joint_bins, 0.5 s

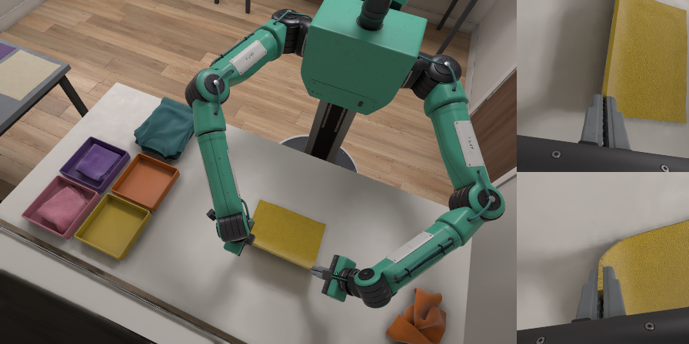R joints 97 14 -125 62 -57 70 -53, 699 -114 71, -17 6 -98, -99 1 17, 3. L joints 78 31 -86 66 116 -72 -59, 703 128 103, -14 -57 -81, -99 0 17, 3. Torso joints 610. Base. Camera 977 18 1049, -47 -17 -86, -40 91 4

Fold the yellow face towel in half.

144 146 127 180 97 99 164 8 132 153 123 180 111 159 145 8 127 128 128 128
